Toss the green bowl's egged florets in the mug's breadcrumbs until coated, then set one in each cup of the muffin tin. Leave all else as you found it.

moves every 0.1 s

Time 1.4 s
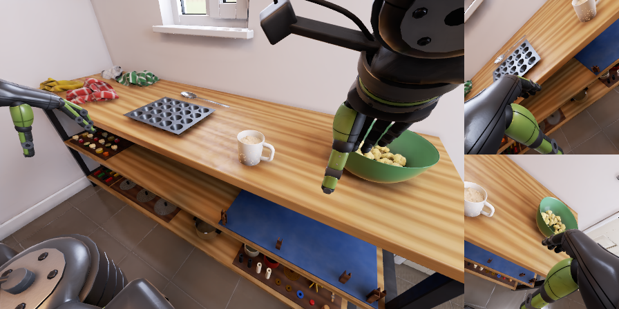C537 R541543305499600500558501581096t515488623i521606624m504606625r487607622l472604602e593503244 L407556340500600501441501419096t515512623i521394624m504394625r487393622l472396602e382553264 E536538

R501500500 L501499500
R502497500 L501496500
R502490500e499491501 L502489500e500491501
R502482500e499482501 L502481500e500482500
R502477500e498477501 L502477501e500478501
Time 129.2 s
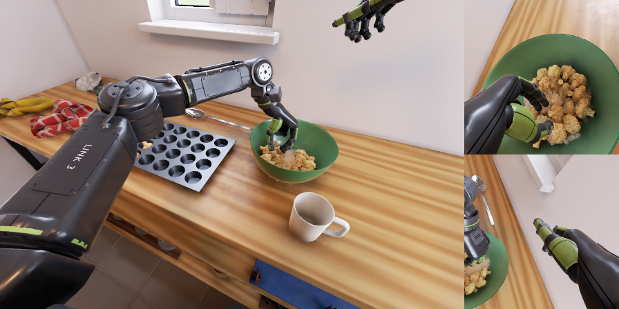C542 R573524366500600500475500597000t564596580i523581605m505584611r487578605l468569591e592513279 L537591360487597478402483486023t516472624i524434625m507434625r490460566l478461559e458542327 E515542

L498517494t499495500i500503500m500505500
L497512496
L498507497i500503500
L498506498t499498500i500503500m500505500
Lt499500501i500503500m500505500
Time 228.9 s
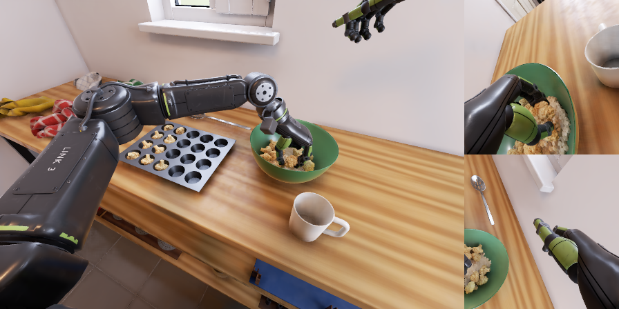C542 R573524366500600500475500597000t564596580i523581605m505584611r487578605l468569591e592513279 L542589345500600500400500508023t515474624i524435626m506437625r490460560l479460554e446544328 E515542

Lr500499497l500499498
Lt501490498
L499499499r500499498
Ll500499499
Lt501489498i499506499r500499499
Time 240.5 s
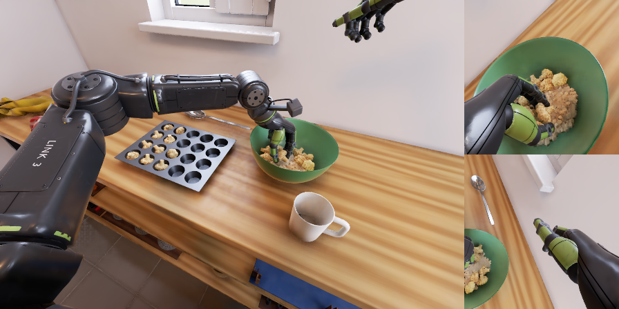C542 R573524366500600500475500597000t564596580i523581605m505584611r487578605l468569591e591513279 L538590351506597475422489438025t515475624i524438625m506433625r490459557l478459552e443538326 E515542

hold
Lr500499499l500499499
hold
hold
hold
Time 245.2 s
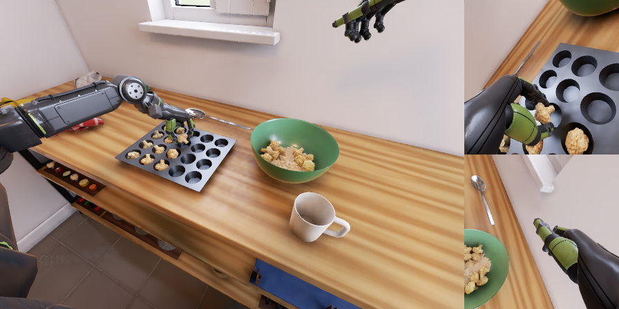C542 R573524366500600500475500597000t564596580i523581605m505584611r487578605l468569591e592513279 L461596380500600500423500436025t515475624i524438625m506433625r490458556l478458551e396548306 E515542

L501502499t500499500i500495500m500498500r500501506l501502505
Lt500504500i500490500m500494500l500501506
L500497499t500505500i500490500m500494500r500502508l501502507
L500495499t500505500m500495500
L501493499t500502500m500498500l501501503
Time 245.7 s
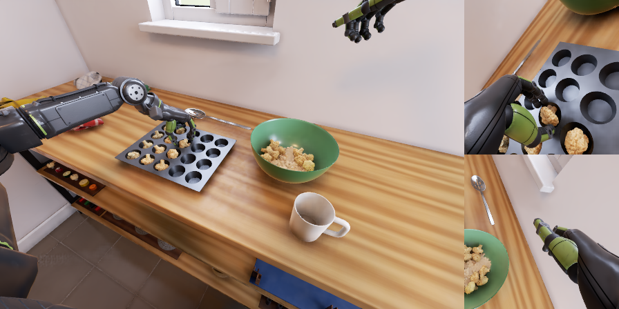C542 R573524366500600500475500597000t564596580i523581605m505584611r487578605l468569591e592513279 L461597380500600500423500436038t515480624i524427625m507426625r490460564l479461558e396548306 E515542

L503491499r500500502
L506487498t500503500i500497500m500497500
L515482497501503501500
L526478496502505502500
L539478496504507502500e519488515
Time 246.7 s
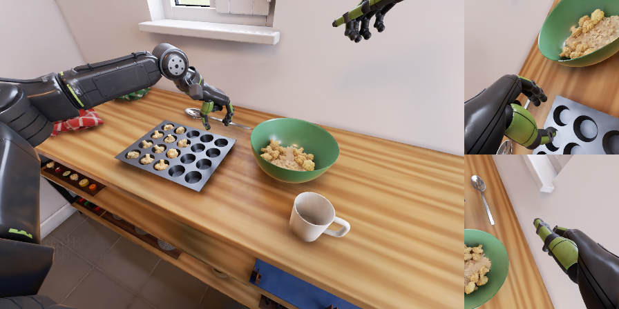C542 R573524366500600500475500597000t564596580i523581605m505584611r487578605l468569591e592513279 L494578377496599510411501454045t515483624i524423625m507423625r490460566l479461559e414538318 E515542

L551482494504509502500e537487514
L551486494504509502500e540488513
L550492493505509502500e541492512
L548500493505508502500e538497509
L544511494504508502500
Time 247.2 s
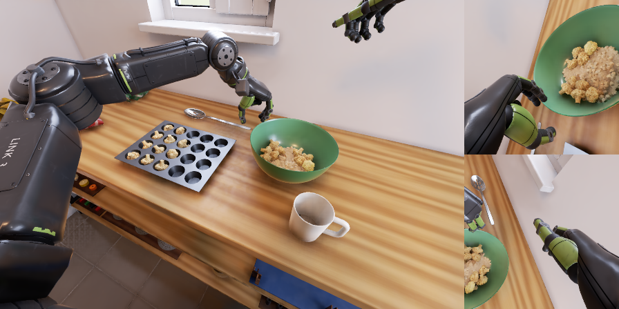C542 R573525366500600500475500597000t564596580i523581605m505584611r487578605l468569591e592513278 L518573375494598518405500468045t515483624i524423625m507423625r490460566l479461560e435533324 E515542

L540521495504509502500
L531527497504508502500
L523529498503506501500
L513522499502503500500
L506513500
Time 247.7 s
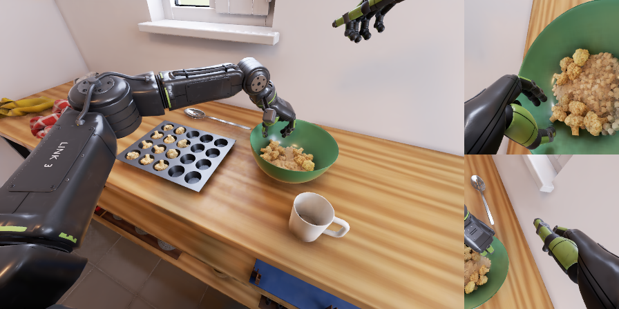C542 R573525366500600500475500597000t564596580i523581605m505584611r487578605l468569591e591513278 L537586373493597525402498481045t515483624i524423625m507423625r490460566l479461560e448540327 E515542

L501506500501501500500
hold
hold
hold
hold
hold
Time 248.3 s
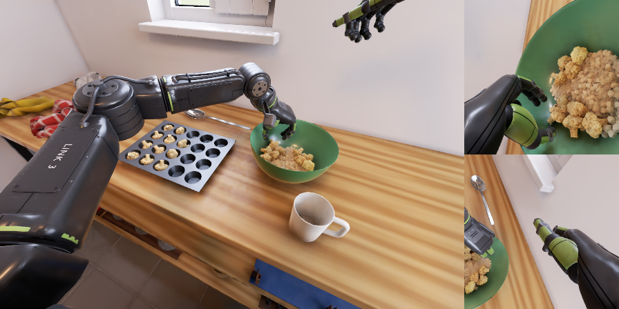C542 R573524366500600500475500597000t564596580i523581605m505584611r487578605l468569591e592513278 L537588374493596525402498482045t515483624i524423625m507423625r490460566l479461560e448541327 E515542

L498499499
hold
hold
hold
hold
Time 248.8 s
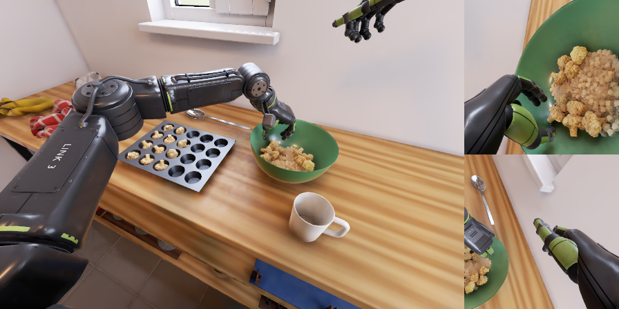C542 R573524366500600500475500597000t564596580i523581605m505584611r487578605l468569591e592513278 L537588374493597525402498482045t515483624i524423625m507423625r490460566l479461560e448541327 E515542

hold
L503507500e504502500
L505515500499500499500e506507501
L503518501e504509501
L500517503t500495500i500505500m500505500e503509501
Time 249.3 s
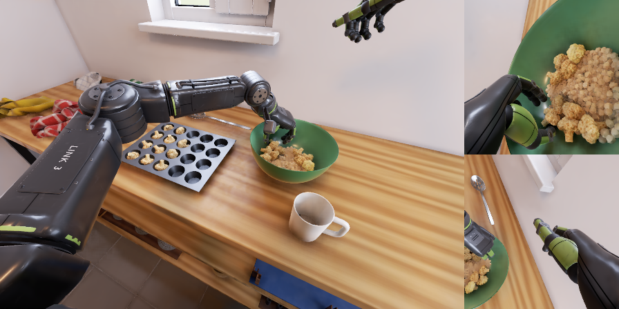C542 R573524366500600500475500597000t564596580i523581605m505584611r487578605l468569591e591513278 L539594374494597524402499482045t515483624i524423625m507423625r490460566l479461560e449543327 E515542

L499511503e503507501
L499507501t500495500m500505500e503506501
L499503499t500496500i500504500m500505500e502504501
L499501499t500497500i500504500m500505500
Lt500497500i500504500m500505500
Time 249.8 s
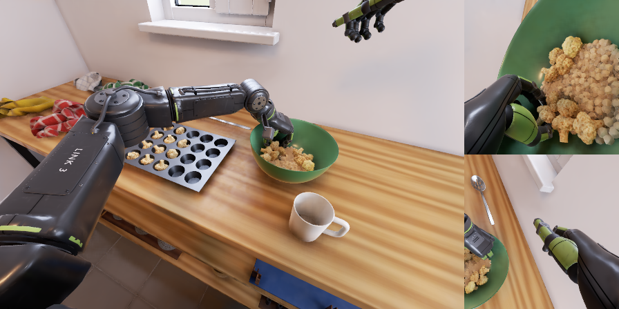C542 R573524366500600500475500597000t564596580i523581605m505584611r487578605l468569591e592513278 L539598375494597524402499482031t515477624i524430625m506431625r490460566l479461560e450545328 E515542

Lt500497500i500504500m500505500
Lt499497500i500504500m500505500
Lt499497500i500504500m500505500
Lt499499500i500504500m500501500
L499498499t500501500i500505500
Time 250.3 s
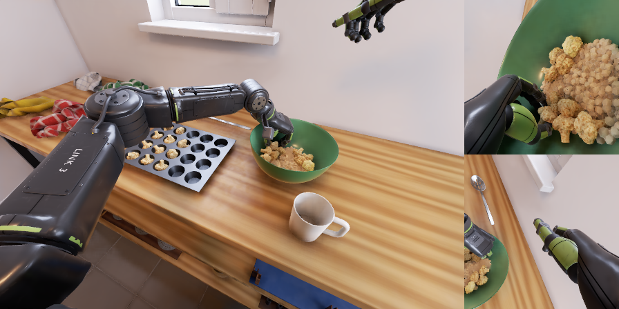C542 R573524366500600500475500597000t564596580i523581605m505584611r487578605l468569591e592513278 L539598375494597524402499482024t515474624i524436625m507435626r490460566l479461560e450546328 E515542

L499496499i500505500
L499492499t500496500i500501500m500504499r500500499
L499486499t501490498i499501499m500505498r500500498l500500498
L500480499t501485497i499502499m499507498r500500497
L500477499t501487497i499504498m499506498r500500497l501500497
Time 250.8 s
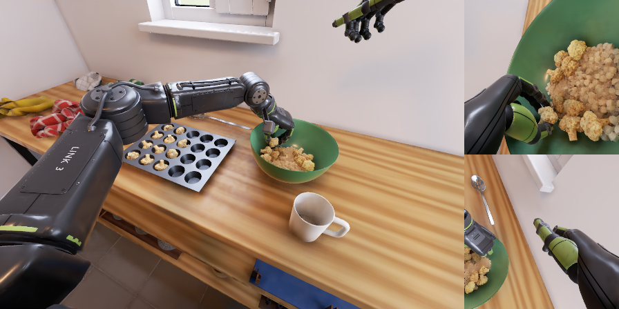C542 R573524366500600500475500597000t564596580i523581605m505584611r487578605l468569591e592513278 L538593375494597524402499482021t515473624i523437625m506437625r490460565l479461558e450543327 E515542

L500478499i499506498m500507498r500500497
L500485500r500500497l501499497
Lr500500497
hold
L499499499t500488497r500500497l500500498
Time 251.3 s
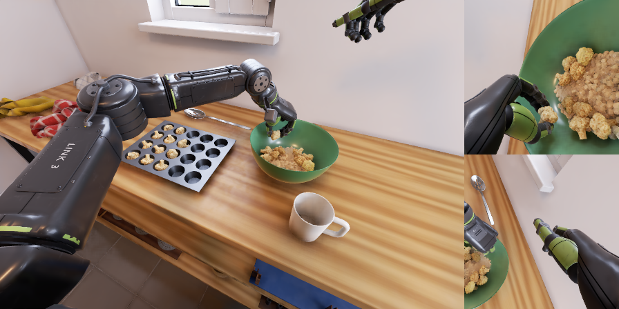C542 R573524366500600500475500597000t564596580i523581605m505584611r487578605l468569591e592513278 L538587375494597524402499482020t516472624i523438625m507437625r491460560l479460555e450541327 E515542

hold
hold
Lr499499498l500499498
hold
hold
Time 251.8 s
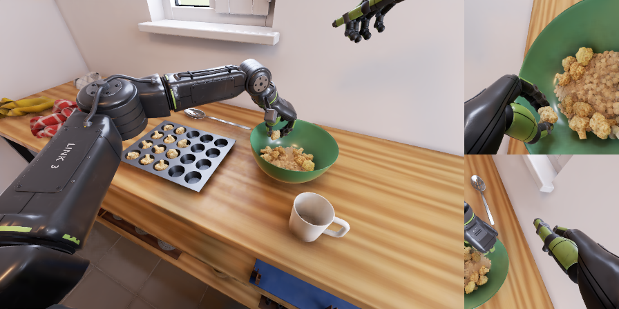C542 R573524366500600500475500597000t564596580i523581605m505584611r487578605l468569591e592513278 L538587375494597524402499482020t515472624i523438625m507437625r490459557l479459552e450541327 E515542

hold
Lr500498499l500499499
hold
L499498499
L498494499501499500500
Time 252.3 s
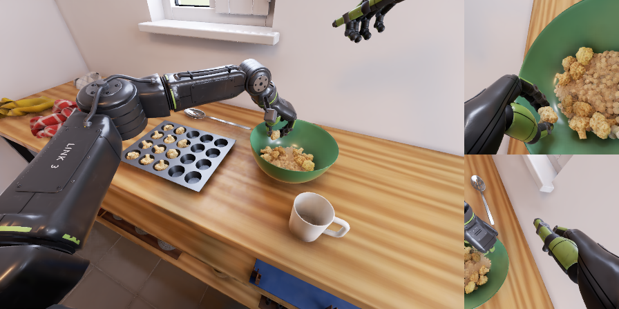C542 R573524366500600500475500597000t564596580i523581605m505584611r487578605l468569591e592513278 L538587375494597524402499482020t515472624i523438625m507437625r490458556l478458551e450541327 E515542

L496488500500498500500
L491477501499496500500
L485468503498495499500e493484497
L477467505497493498500
L469471507496492498500
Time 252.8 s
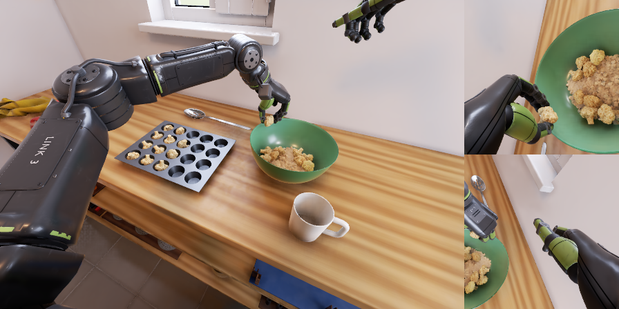C542 R573525366500600500475500597000t564596580i523581605m505584611r487578605l468569591e592513278 L532575377494597521403500474020t515472624i523438625m507437625r490458556l478458551e445535326 E515542

L461481508496492498500
L456491510496492498500
L453500511496492498500e470502495
L452506511496492498500
L452511510496492498500
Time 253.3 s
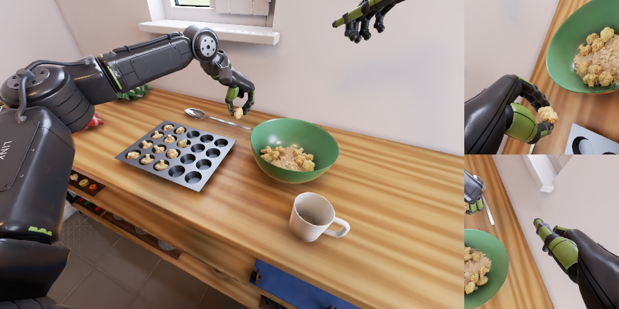C542 R573524366500600500475500597000t564596580i523581605m505584611r487578605l468569591e592513278 L505572383496599512409501458020t515472624i523438625m507437625r490458556l478458551e429535323 E515542

L452515510496492498500
L452516510496492498500
L452517510496492499500e476510491
L453517511496492499500t501488497i500504499e479509491
L456516510496492498500e482510492
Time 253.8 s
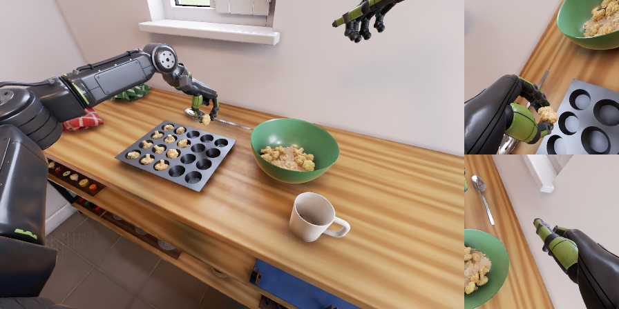C542 R573524366500600500475500597000t564596580i523581605m505584611r487578605l468569591e592513278 L479582390498600504417500444020t515472624i524438625m507437626r490458556l478458551e414542318 E515542

L462517508497493498500
L470517506498495499500
L482513504499497500500
L492509501
L498504499
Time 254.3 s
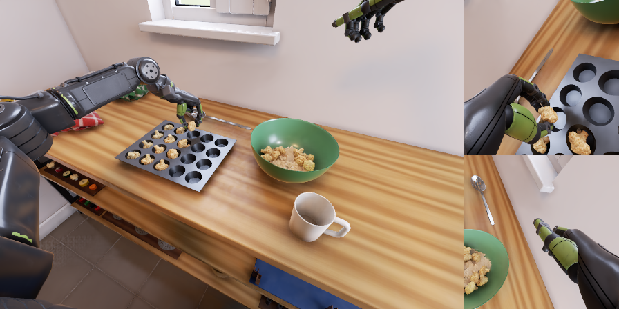C542 R573524366500600500475500597000t564596580i523581605m505584611r487578605l468569591e592513278 L467589392499600501421500439020t515472624i524438625m507437626r490458556l478458551e408546315 E515542

L500500499500500500500
hold
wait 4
L502498498
hold
hold
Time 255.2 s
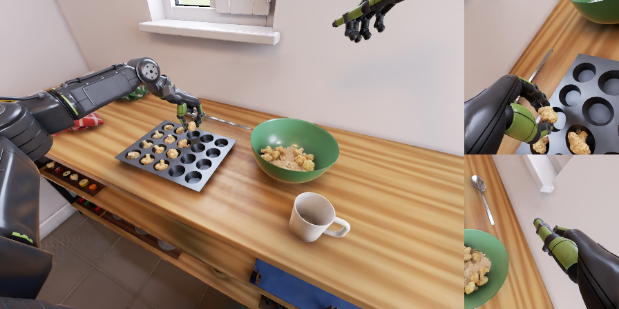C542 R573524366500600500475500597000t564596580i523581605m505584611r487578605l468569591e592513278 L468589392500600500421500439020t515472624i524438625m507437626r490458556l478458551e408546315 E515542

hold
L501507499
L501516499
L501517499499500500500
L501512499t501491498i499503499m499505498
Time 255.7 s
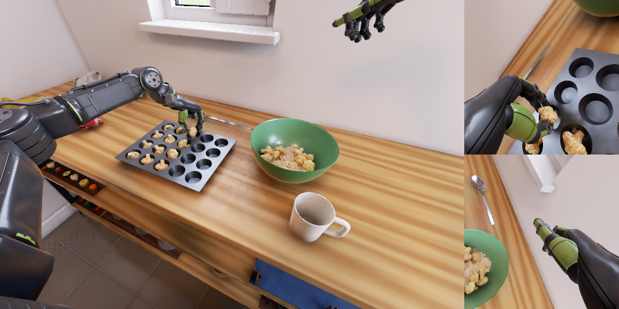C542 R573524366500600500475500597000t564596580i523581605m505584611r487578605l468569591e592513278 L468596392500600499421499439020t515472624i524438625m507437626r490458556l478458551e408549316 E515542

L501506499t500497500i500501500m500502500
L501502499t500501500i500499500m500499500
L501499499t500503500i500497500m501497500
L500497498t500505500i500495500m500495500
L500495499t500505499i500492500m500492499r500500503l500502504
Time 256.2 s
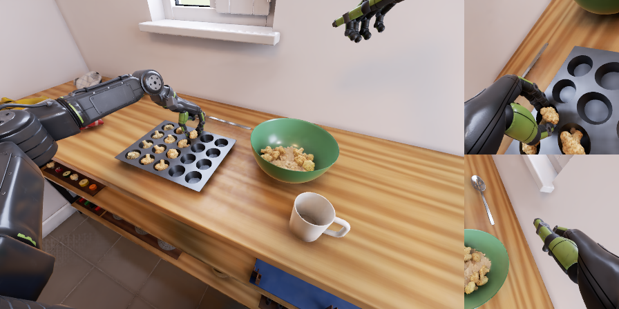C542 R573524366500600500475500597000t564596580i523581605m505584611r487578605l468569591e592513278 L468597392500600500421500439028t515476625i524434625m507433626r490458556l478458551e408550316 E515542

L501493499t500503500m499494500r500501504l500501503
L502491498500501500500t500500499i500497500m500497500r500502507l501502506
L505488498500502500500t500504500i500494500m500495500r500501504l500501503
L512482496501504500500t500505500i500494500m500494500r500500504l500500503e506491503
L521477493501507500500r500500502l500500502e510489505
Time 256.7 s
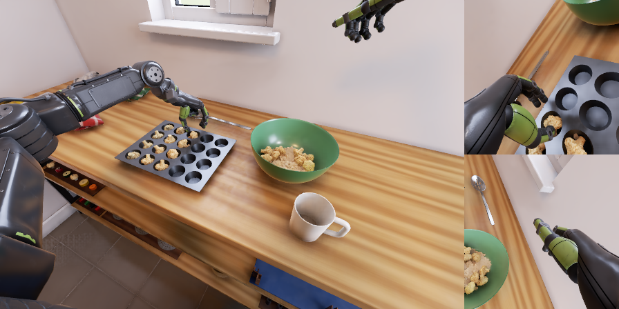C542 R573524366500600500475500597000t564596580i523581605m505584611r487578605l468569591e592513278 L472590391500600500418500443042t515482624i524424625m507424625r490459563l478460557e409547316 E515542

L531476490500511500500m500498500r500500502e517491509
L539476488500514500500r500500502e524492513
L543476487500516500500r500500502l501500501e527490512
L543477487500516500500
L544477486500516500500r500501501l500500501
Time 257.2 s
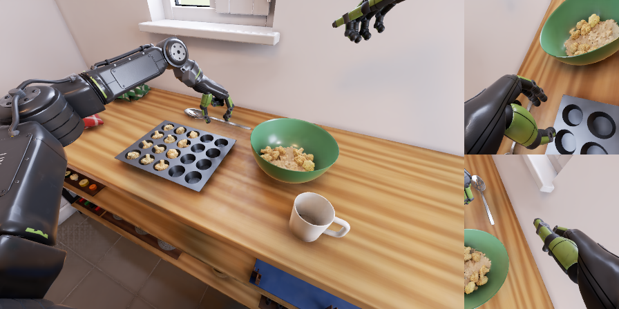C542 R573524366500600500475500597000t564596580i523581605m505584611r487578605l468569591e592513278 L493578385500600500405500468045t515483624i524423625m507423625r490459566l479460559e421542322 E515542

L545476486500516500500
L544479486500516500500
L544483486500515500500
L545490486500515500500e543494506
L545496486500515500500e546496504
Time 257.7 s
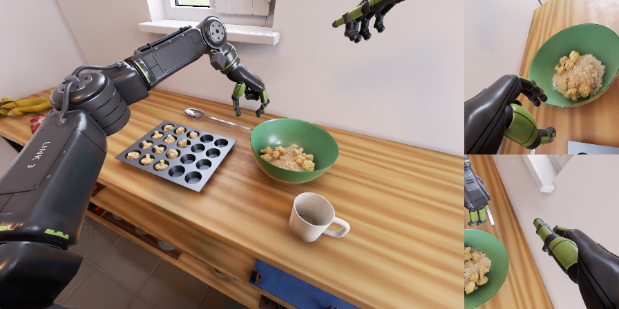C542 R573524366500600500475500597000t564596580i523581605m505584611r487578605l468569591e592513278 L515570378500600500400500495045t515483624i524423625m507423625r490460566l478460559e442538326 E515542

L543504487500516500500e546503501
L539514488500516500500e545509499
L533524489500515499500e541513500
L527531491500514500500
L521533492500512500500
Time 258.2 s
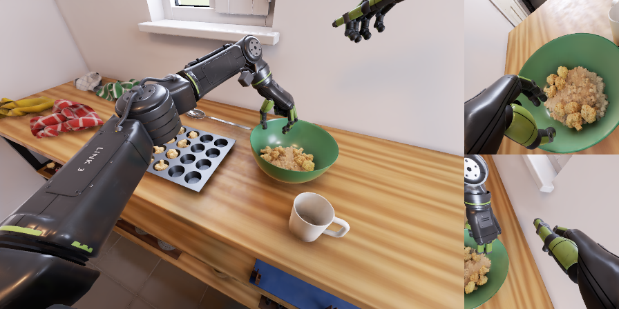C542 R573524366500600500475500597000t564596580i523581605m505584611r487578605l468569591e592513278 L537582372500600499404500526045t515483624i524423625m507423625r490460566l478460559e465543326 E515542

L515531494501510500500
L508522496501506500500
L503513497
L500505498500501499500
hold
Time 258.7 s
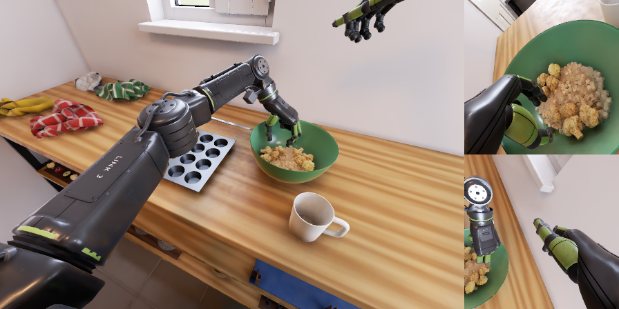C542 R573524366500600500475500597000t564596580i523581605m505584611r487578605l468569591e592513278 L541591371500600500406500534045t515483624i524423625m507423625r490460566l478460559e473549325 E515542

L499499499500500500500
hold
hold
L498498498
hold
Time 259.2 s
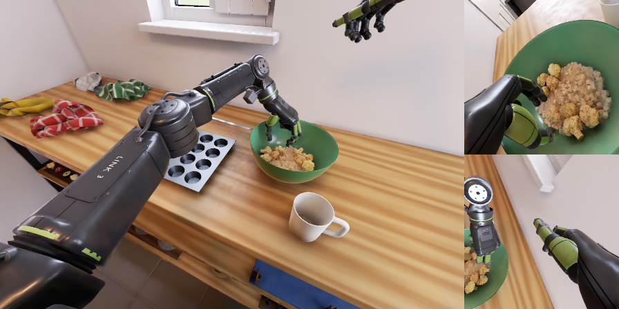C542 R573524366500600500475500597000t564596580i523581605m505584611r487578605l468569591e591513278 L540591371500600500406500534045t515483624i524423625m507423625r490460566l478460559e473549325 E515542

hold
hold
L499508497
L499516496
L498519497
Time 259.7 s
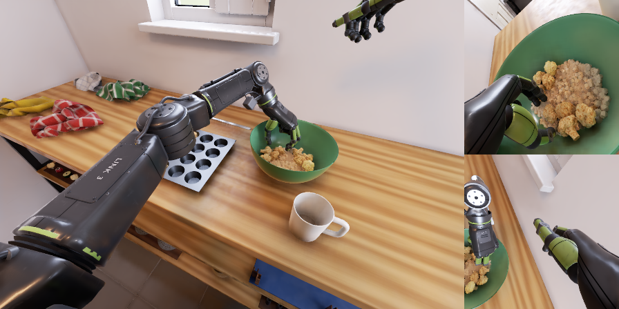C542 R573524366500600500475500597000t564596580i523581605m505584611r487578605l468569591e591513278 L540596371500600500406500534045t515483624i524423625m507423625r490460566l478460559e471551325 E515542

L498517498t500495500i499505500m500505500
L499513498
L499507498501500500500m500505500
L499503499t500496500i500504500m500499500
L499502499t500497500i500504500
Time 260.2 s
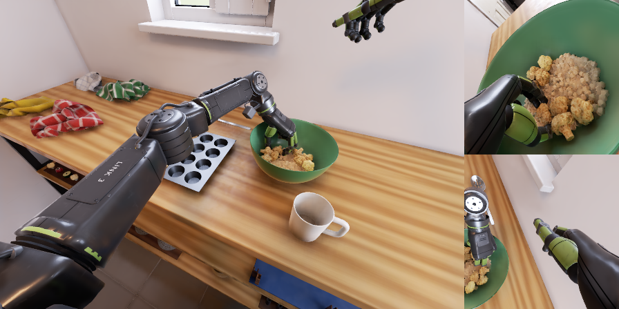C542 R573524366500600500475500597000t564596580i523581605m505584611r487578605l468569591e592513278 L540601371500600501406500534034t515477624i523429625m507427625r490460566l478460559e470555326 E515542

L499501499t500497500i500504500
Lt500497500i500505500
Lt500497500i500505500
Lt500497500i500505500
Lt500497500i500505500
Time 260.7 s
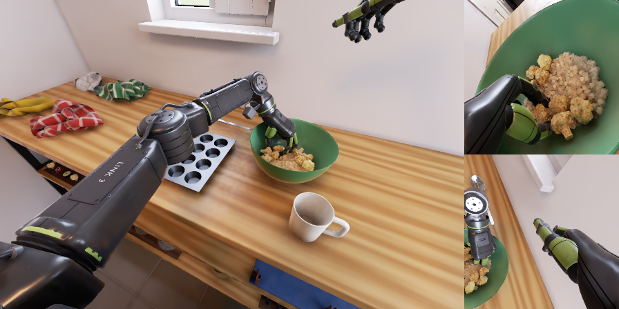C542 R573524366500600500475500597000t564596580i523581605m505584611r487578605l468569591e591513278 L540601371500600500406500534027t515473624i524436625m507425626r490460566l478460559e470555325 E515542

L499498498t500497500i500505500
L499495498t500497500i500505500
L499492499t500502500i500505500
L499486499i500506500
L499481498i500506500
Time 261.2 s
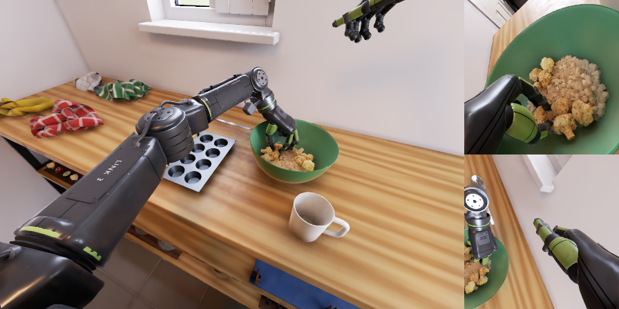C542 R573524366500600500475500597000t564596580i523581605m505584611r487578605l468569591e592513278 L540597371500600500406500534024t515473624i524443626m507425626r490460566l478460559e470553325 E515542

L499477498i500506500
L499477499i500506500
L499485498t500499500i500502499m500502499
L499494498t500494499i499503498m500504499r500500499
Lt500496500i500502499m500505500r500499500
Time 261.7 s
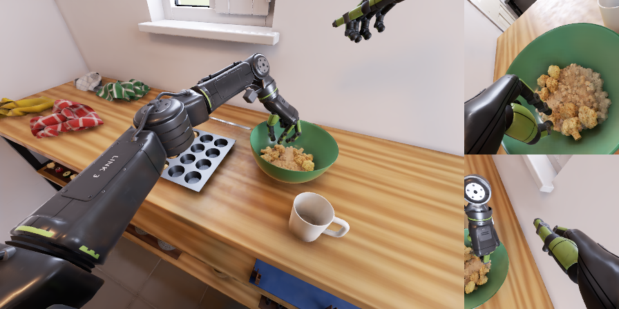C542 R573524366500600500475500597000t564596580i523581605m505584611r487578605l468569591e592513278 L540590371500600500406500534016t515471624i523453625m507428625r490460566l478460559e471549325 E515542

Lt500496500r500499500
Lt500497501m500504501
Lt500497500m500505500
L498499498t500496500m500505500r500501500e500496500
Lt500495500m500506500
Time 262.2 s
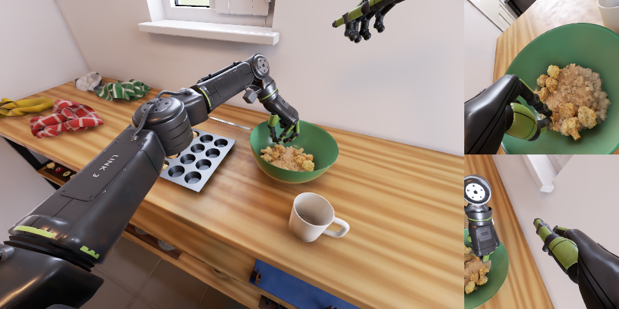C542 R573525366500600500475500597000t564596580i523581605m505584611r487578605l468569591e592513278 L540590370500600500406500534008t515467624i523454624m507434625r490459566l478460559e470549325 E515542

L498499499m500505500
Lt500495500m500505500
Lt500494500i501496501m500506500
Lt500494500m500505500
Lt500494500m500506500
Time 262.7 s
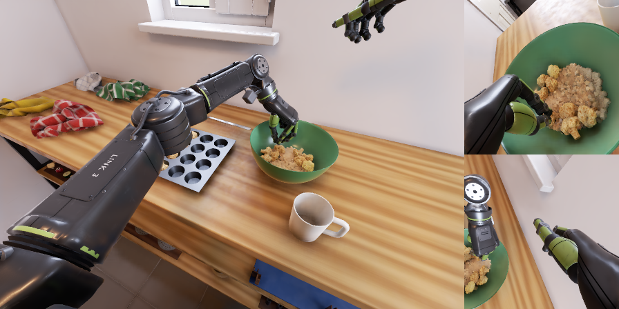C542 R573525366500600500475500597000t564596580i523581605m505584611r487578605l468569591e592513278 L540590370500600500406500534000t515462625i523452625m507443626r490460566l478460559e470548325 E515542

Lm500506500
Lt500495499m500506500
Lt500493498i500499500m500501499r500500499
Lt500494498i500499500
hold
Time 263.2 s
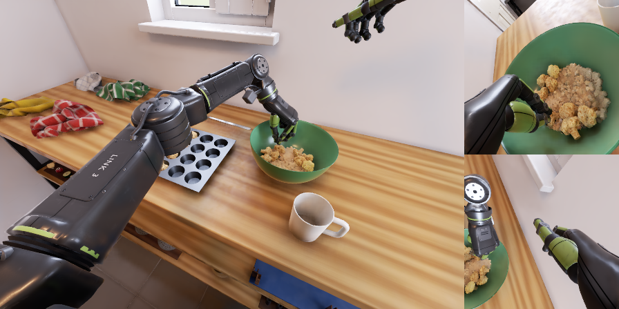C542 R573525366500600500475500597000t564596580i523581605m505584611r487578605l468569591e592513278 L540590370500600500406500534000t514459625i523452625m507447625r490460565l478460559e470548325 E515542

Lt501494498m500501500r500499499l501500499
Lt501493498i500500499r500499498l501500498
hold
Lr500500498l500500498
Lt501494499
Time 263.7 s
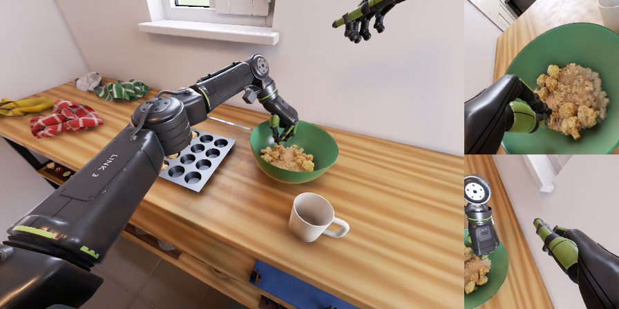C542 R573525366500600500475500597000t564596580i523581605m505584611r487578605l468569591e592513278 L540590370500600500406500534000t514459625i523452625m507448625r490459563l479460557e470548325 E515542

Li500499500
Lt501495498m500500499
Lt501496498r500500501l500500501
Li501499500
Lt501494498
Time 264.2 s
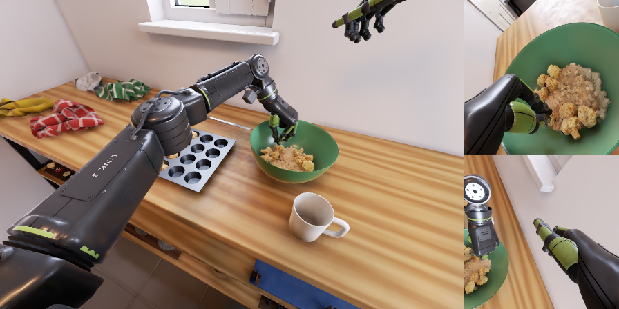C542 R573525366500600500475500597000t564596580i523581605m505584611r487578605l468569591e592513278 L540590370500600500406500534000t514459625i523452625m507448624r490460564l478460557e470548325 E515542

Lm500501500r500499499l500500499
Li500499500r500499498
hold
hold
hold
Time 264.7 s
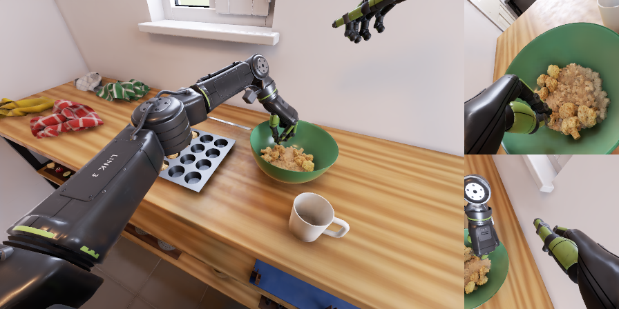C542 R573525366500600500475500597000t564596580i523581605m505584611r487578605l468569591e592513278 L540590370500600500406500534000t514459625i523452625m507448625r490459562l478460556e470548325 E515542

Ll501500499
hold
hold
hold
Lt500495498
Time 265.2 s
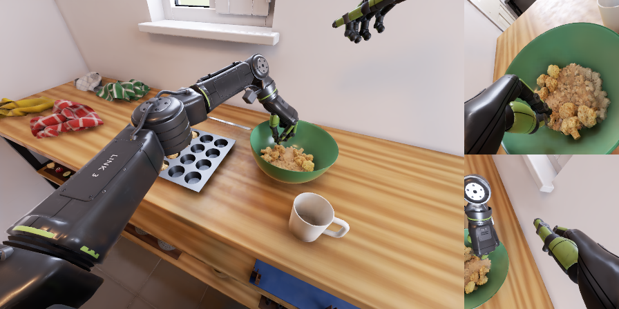C542 R573525366500600500475500597000t564596580i523581605m505584611r487578605l468569591e592513278 L540590370500600500406500534000t514459625i523452625m507448625r490459562l479460555e470548325 E515542

hold
hold
Lt501494498
Lr499500499
hold
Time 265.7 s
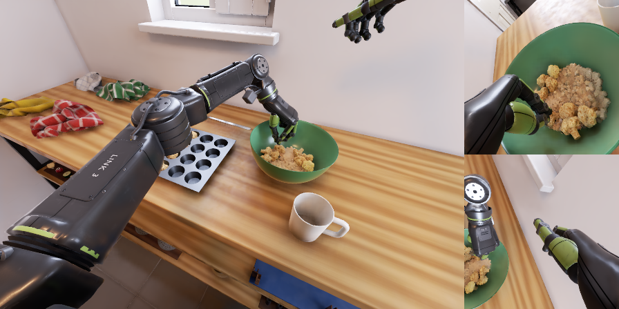C542 R573525366500600500475500597000t564596580i523581605m505584611r487578605l468569591e592513278 L540590370500600500406500534000t514459624i523452625m507448625r490459561l479460555e470548325 E515542

hold
hold
hold
hold
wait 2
Li501499500
